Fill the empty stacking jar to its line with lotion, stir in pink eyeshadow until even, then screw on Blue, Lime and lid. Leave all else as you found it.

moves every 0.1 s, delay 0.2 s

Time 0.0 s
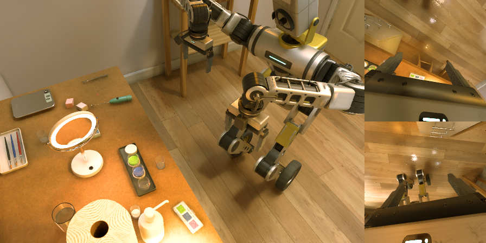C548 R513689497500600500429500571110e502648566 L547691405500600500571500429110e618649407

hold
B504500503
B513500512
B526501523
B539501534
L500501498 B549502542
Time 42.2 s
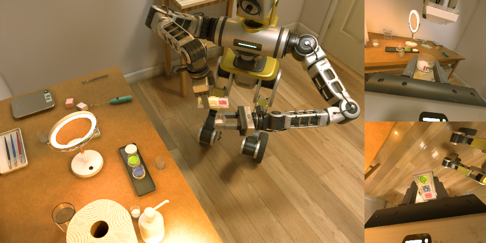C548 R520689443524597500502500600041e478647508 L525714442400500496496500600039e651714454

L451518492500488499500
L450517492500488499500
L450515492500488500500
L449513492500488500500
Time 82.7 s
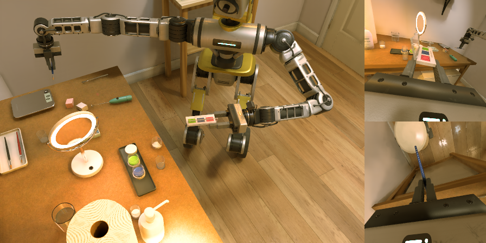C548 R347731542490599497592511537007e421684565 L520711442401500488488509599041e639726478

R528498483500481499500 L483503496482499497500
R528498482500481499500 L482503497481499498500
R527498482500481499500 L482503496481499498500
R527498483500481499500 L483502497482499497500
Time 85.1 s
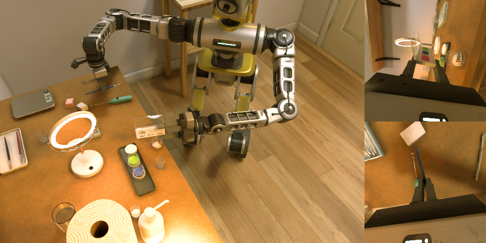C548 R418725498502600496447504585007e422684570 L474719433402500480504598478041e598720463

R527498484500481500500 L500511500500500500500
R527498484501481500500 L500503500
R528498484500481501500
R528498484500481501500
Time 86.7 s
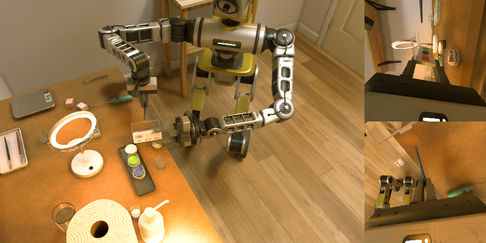C548 R466721469500600500401500486007e425681527 L473723433402500480505597476041e597720463

R507506482
R504505485
R501503492
R500501497
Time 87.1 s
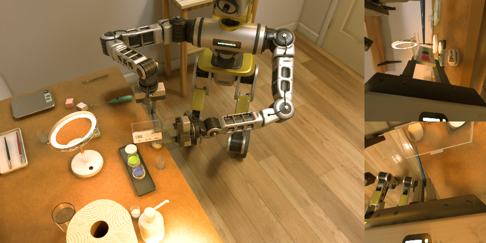C548 R469723462500600501402500480007e429681519 L473723433402500480505597476041e597720463

hold
hold
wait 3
R501499494
R503498487
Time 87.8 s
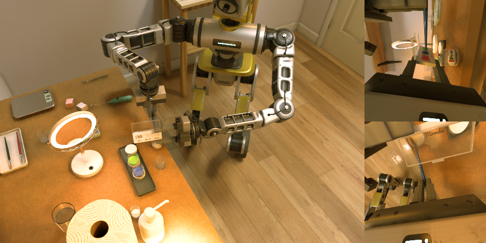C548 R469724460500600500402500480007e429682518 L473723433402500480505597476041e597720463

R503496488
R502496492
R501500495
R501504495
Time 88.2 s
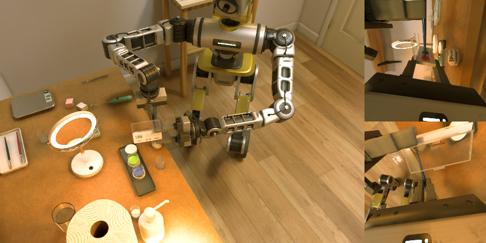C548 R470723456500600501402500480007e431681514 L473723433402500480505597476041e597720463

R501507496e500499500
R501507497
R500501498
R500495500
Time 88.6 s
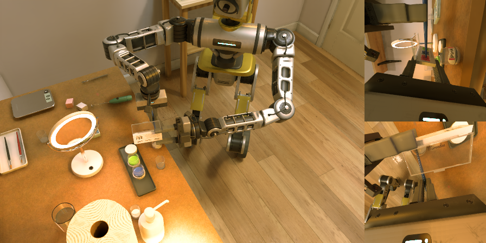C548 R470724455500600501402500480007e431681514 L474723432402500479505597476041e597720463

R500491501
R500492500
R498498498
R497503497
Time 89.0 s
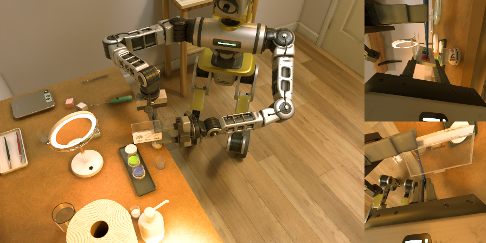C548 R470723456500600501402500480007e431680514 L474722432402499479504597476041e597720463

R497506496
R499507496
R500502498
R500495500
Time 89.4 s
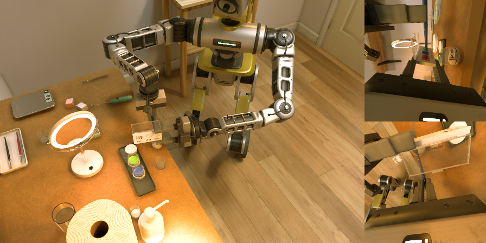C548 R469725455500600501402500480007e431681514 L474723432402500479505597476041e597720463

R500491501
R501492500
R505498500
R508503499
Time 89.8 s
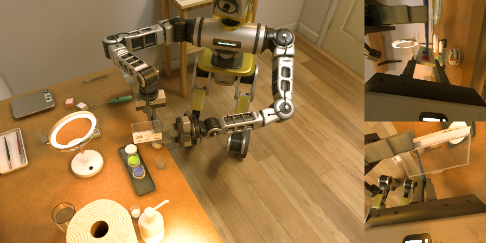C548 R469723455500600501402500480007e431680514 L474722432402499479504597476041e597720463

R507506498
R504506497
R501501498
R500495500
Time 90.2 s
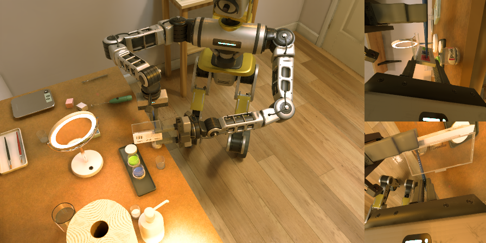C548 R472725455499600501402500480007e432681513 L474723432402500479505597476041e597720463

R500492501
R500492500
R499497498
R497503496
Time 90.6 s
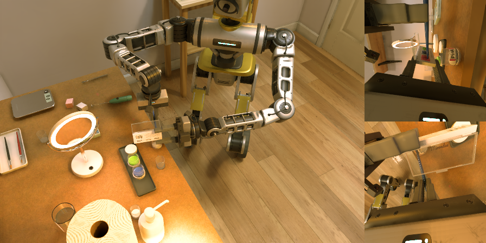C548 R471723456500600501402500480007e432680514 L473722432402500479505597476041e597720463

R497507496
R499507497
R500501498
R500495500
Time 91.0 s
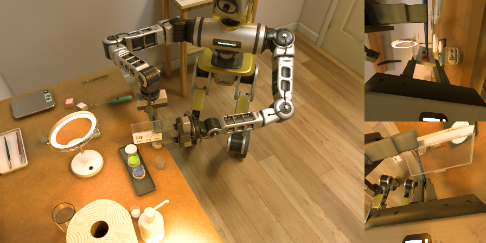C548 R470725455500600501402500480007e431681514 L474723432402500479505597476041e597720463

R500492500
R500492500
R498497498
R497502497
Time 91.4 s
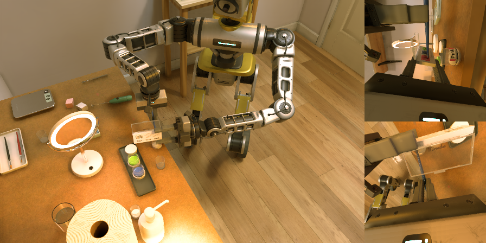C548 R470723455500600502402500480007e431681514 L473722432402499479504597476041e597720463

R497506496
R499507497
R500501498
R500495500
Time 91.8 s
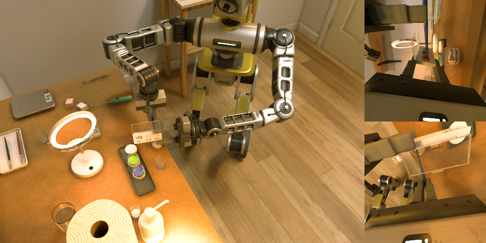C548 R469725455500600501402500480007e431681514 L474723432402500479505597476041e597720463

R500492500
R501492500
R505497500
R508502499
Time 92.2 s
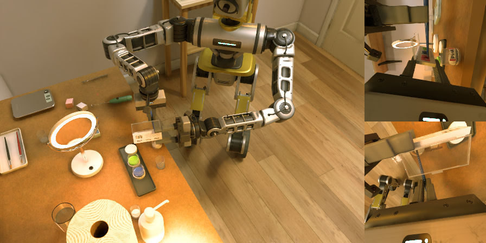C548 R469723455500600501402500480007e431681514 L473722432402499479504597476041e597720463

R507506498
R504507497
R501501498
R500495500
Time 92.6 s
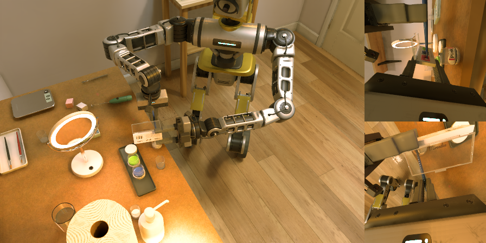C548 R471725455499600501402500480007e432681513 L474723432402500479505597476041e597720463

R501492501
R500492500
R498497498
R497503496
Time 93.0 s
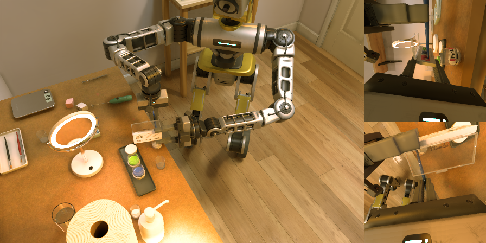C548 R471723456500600502402500480007e432681513 L473722432402500479504597476041e597720463

R497506496
R499506497
R500501498
R500496500
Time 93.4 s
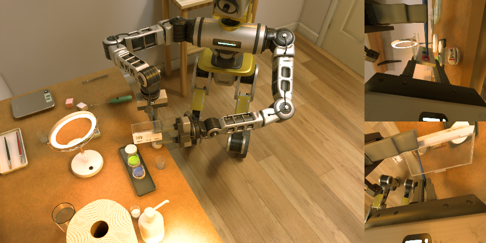C548 R470724455500600501402500480007e431682514 L474723432402500479505597476041e597720463

R500492500
R500492500
R500494500
hold
